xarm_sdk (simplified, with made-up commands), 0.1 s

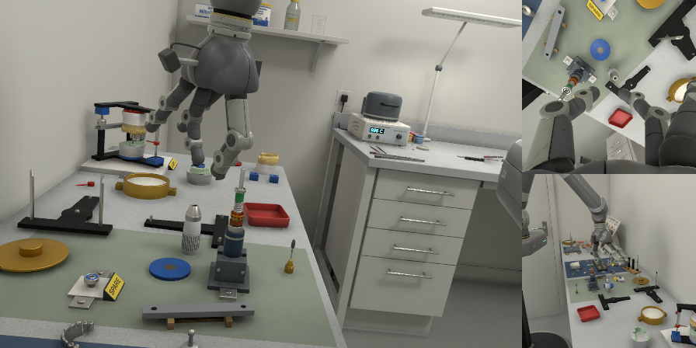R 549 -69 1028, 8 -4 -100, 87 -48 9, 31, tips 0 -28 176, 30 125 156, 0 26 178, -30 125 157. Camera 293 502 1181, 28 -92 -26, -94 -32 13
arm.set_servo_cartesian([549.2, -68.9, 1027.6, 174.9, 0.0, 61.1])
arm.set_gripper_position(175)
arm.move_thumb(0.0, -28.3, 175.7)
arm.move_index(30.3, 125.4, 156.2)
arm.move_middle(0.0, 26.4, 178.1)
arm.move_ring(-30.3, 124.5, 156.6)

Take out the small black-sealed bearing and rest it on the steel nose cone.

arm.set_servo_cartesian([537.5, -63.4, 1040.4, 175.2, -0.1, 38.9])
arm.set_gripper_position(176)
arm.move_thumb(0.0, -28.4, 175.7)
arm.move_index(30.3, 124.8, 157.1)
arm.move_middle(0.0, 25.6, 178.1)
arm.move_ring(-30.3, 124.1, 157.0)
